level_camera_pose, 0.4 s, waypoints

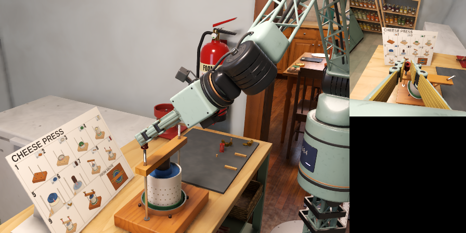R -71 389 829, -67 64 38, 50 0 87, 18. Base. Camera 1582, 0 38 93, 100 -1 0
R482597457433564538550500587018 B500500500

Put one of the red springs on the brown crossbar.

R482603457433563538550500587000
